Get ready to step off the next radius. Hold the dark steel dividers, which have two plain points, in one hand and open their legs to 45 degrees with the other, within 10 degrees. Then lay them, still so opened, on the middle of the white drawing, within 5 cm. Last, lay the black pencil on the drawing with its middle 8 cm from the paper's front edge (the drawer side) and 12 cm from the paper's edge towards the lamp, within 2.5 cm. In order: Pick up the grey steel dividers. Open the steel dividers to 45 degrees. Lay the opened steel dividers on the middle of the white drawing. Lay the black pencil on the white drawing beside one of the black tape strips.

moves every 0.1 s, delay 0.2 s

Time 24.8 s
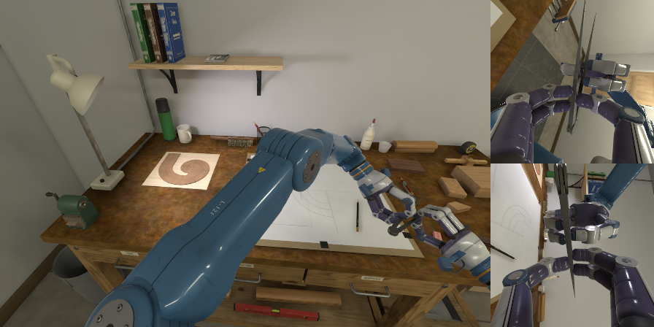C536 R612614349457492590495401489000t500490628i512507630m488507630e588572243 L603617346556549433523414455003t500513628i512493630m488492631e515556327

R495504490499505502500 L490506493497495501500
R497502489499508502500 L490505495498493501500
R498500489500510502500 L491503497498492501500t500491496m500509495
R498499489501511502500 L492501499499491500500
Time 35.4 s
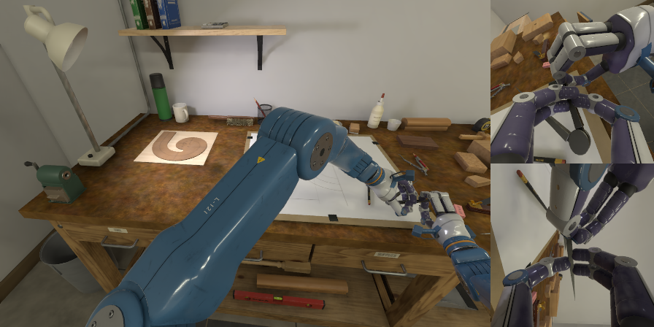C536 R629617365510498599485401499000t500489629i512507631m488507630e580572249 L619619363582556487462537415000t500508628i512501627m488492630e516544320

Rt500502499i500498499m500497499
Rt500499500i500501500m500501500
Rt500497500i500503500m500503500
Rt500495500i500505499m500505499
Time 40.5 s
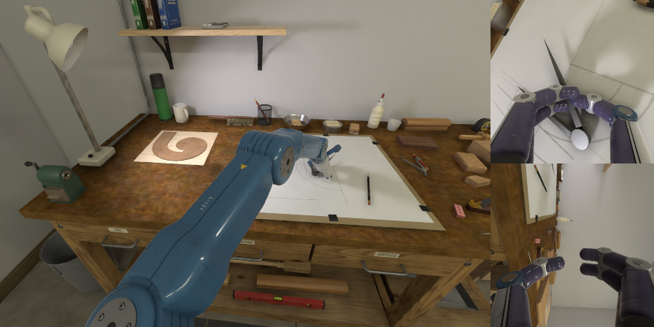C536 R646602309511498599484401499020t500481630i512518631m488518630e597539216 L577637430541575551534540415000t500506628i512501627m488492632e506561336

Lt500510502i500486503m500493499
Lt500512503i500485503m500492499
Lt500512503i500488502m500493499
L493508492t500511503i500493501
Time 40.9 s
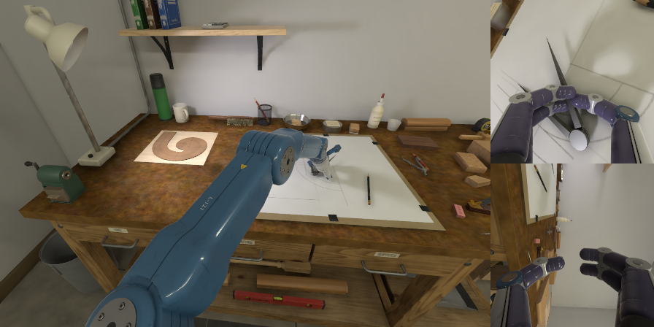C536 R646602309511498599484401499020t500481630i512518631m488518630e597539216 L577637430541575551534540415000t500508627i512495628m488489631e506561336

Lt500510503i500498501m500499500
Lt500509503m500501500
hold
L494509493t500509503
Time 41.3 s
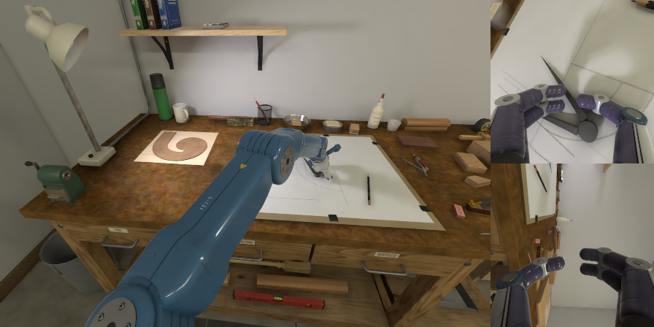C536 R646602309511498599484401499020t500481630i512518631m488518630e597539216 L577637430541576551534539414015t500515628i512483631m488483630e506560336

L494508493t500509504
L494507493
L495506493t500508504
L495504494t500507504
L495500494
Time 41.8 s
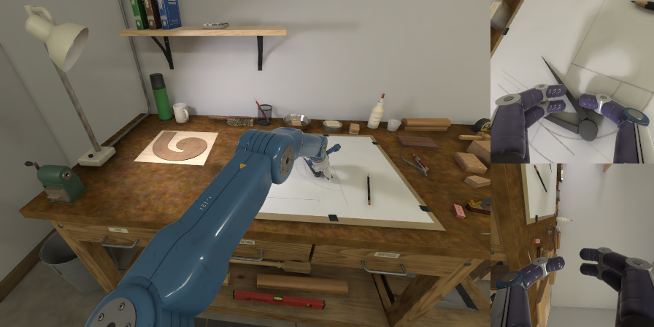C536 R646602309511498599484401499020t500481630i512518631m488518630e597539216 L577637429541576550534539414017t500518629i512484631m488484630e506560336

L495496493t500503502
L496491489499499502500t500500501
L498487483498498502500t500495498
L504484473496497502500t500494497
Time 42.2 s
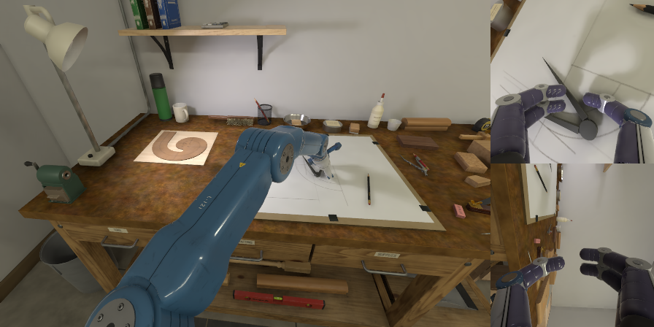C536 R646602309511498599484401499020t500481630i512518631m488518630e596538216 L577635429541576551534539414023t500524632i512484631m488484630e506558335

L509484464495497501500
L512486458495497499500t500497499
L513488454495497498500
L514490453495498498500
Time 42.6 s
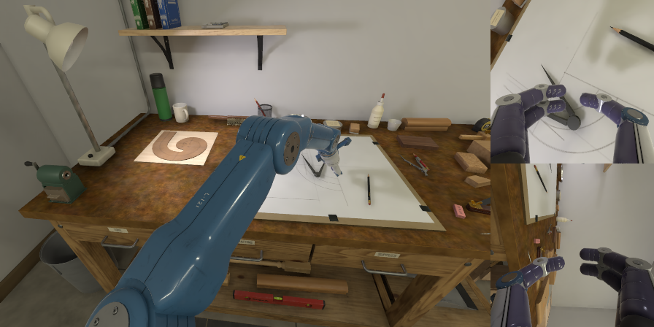C536 R646602309511498599484401499020t500481630i512518631m488518630e597538216 L582627420539578549536536414017t500519630i512484631m488484630e507549331

L515492455495497499500
L520500458494496502500
L525509463493495506500
L527516468492494509500
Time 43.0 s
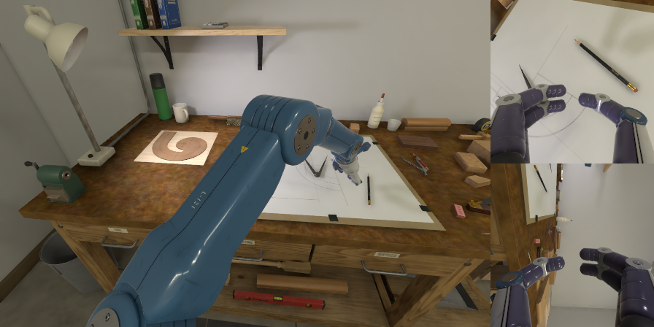C536 R646602309511498599484401499020t500481630i512518631m488518630e597539216 L589623401539580545540528413016t500517630i512484631m488484630e510538321

L522525471492495511500
L512525476494496510500
L503521481495497508500
L495514487497499505500
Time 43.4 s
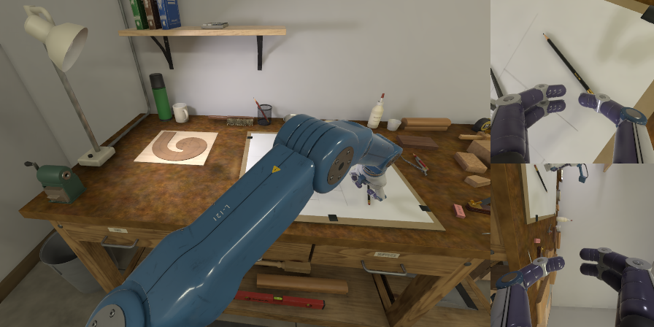C536 R646602309511498599484401499020t500481630i512518631m488518630e596538216 L600628389528588539544524414016t500517630i512484631m488484630e523547315

hold
hold
L487510492
hold
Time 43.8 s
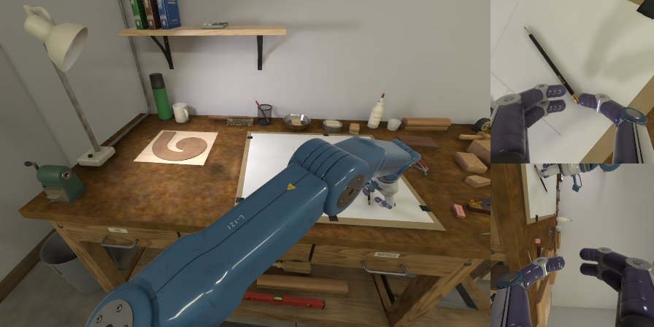C536 R646602309511498599484401499020t500481630i512518631m488518630e596538216 L605633384519591536545524414016t500517630i512484631m488484630e528555314

hold
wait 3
L487509492
L487509492498500503500
hold
